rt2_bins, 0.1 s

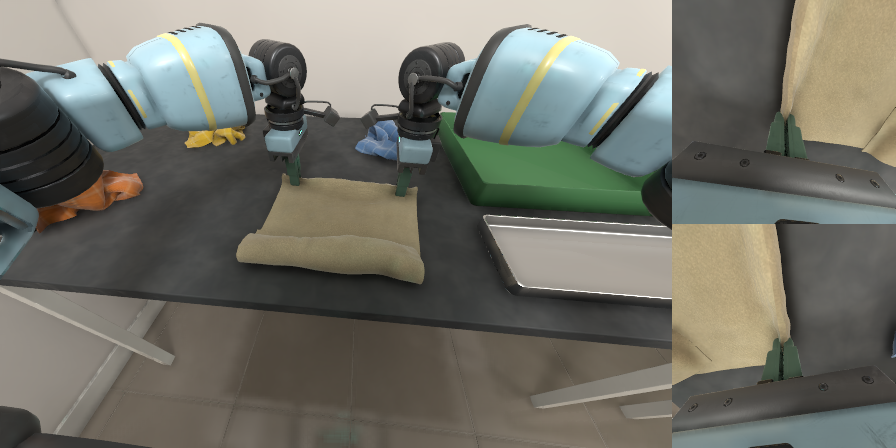R 649 -91 27, 0 0 -100, 100 -7 0, 2. L 666 141 26, 0 -1 -100, -100 6 0, 2. Base. Head 6 46. Camera 251 8 317, 69 7 -72, 10 -100 0

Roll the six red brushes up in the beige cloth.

0 134 129 128 128 128 129 255 133 129 128 128 126 130 255 128 128 128 128 128
